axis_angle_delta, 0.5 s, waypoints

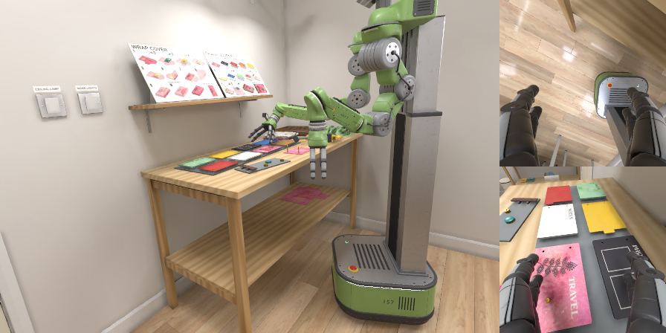R 634 -201 70, 44 65 -61, 83 -56 0, 126, tips 18 -74 147, 18 74 147, -18 74 147, -18 -74 147. L 314 369 38, 0 0 -100, 0 -100 0, 126, tips 18 74 147, 18 -74 147, -18 -74 147, -18 74 147. Base. Camera 335 1367 324, 23 -94 -25, -97 -21 -7

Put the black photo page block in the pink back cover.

right position: 0.0 0.0 0.0; thumb: 0.0 0.0 0.0; index: 0.0 0.0 0.0; middle: 0.0 0.0 0.0; ring: 0.0 0.0 0.0
left position: 0.0 0.0 0.0
base: 0.4 -5.3 7.6
